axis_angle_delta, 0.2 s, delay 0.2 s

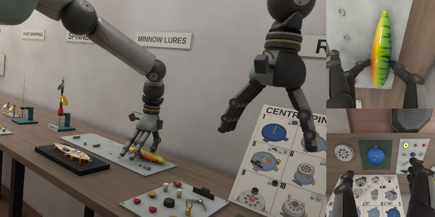R 375 -454 238, 0 0 -100, 0 100 0, 126, tips 0 -75 145, 23 74 147, 0 74 147, -23 74 147. L 640 1 26, 0 -1 -100, 100 -7 0, 43, tips 0 31 145, 23 -95 136, 0 -29 146, -23 -96 135. Base. Camera -149 -572 324, 83 55 -13, 56 -82 13

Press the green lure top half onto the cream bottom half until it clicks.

right position: 0.0 0.0 0.0; rotation: -0.68 -0.73 0.00 0.1
left position: -1.1 0.8 2.5; rotation: 0.86 0.51 0.06 0.2; gripper: 2.8; thumb: 0.0 -2.2 -0.7; index: 0.0 1.0 0.6; middle: 0.0 3.4 -1.3; ring: 0.0 0.8 0.5
base: 0.0 0.0 0.0
